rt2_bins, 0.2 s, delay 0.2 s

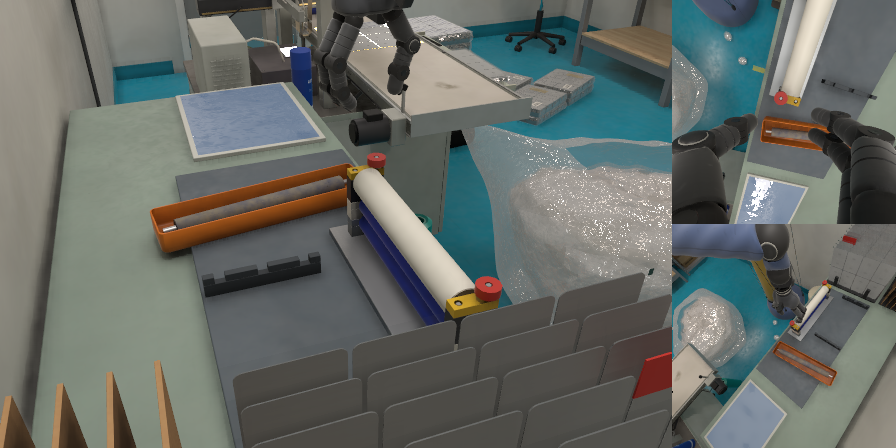R 566 -675 1131, 0 1 -100, 100 6 0, 69, tips 0 -47 177, 15 45 178, -15 45 178. Base. Camera 1008 55 1442, -39 -74 -54, -88 47 -2

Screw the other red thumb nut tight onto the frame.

0 128 128 128 128 128 128 137 128 128 128 128 128 128 128 128 128 128 128 128
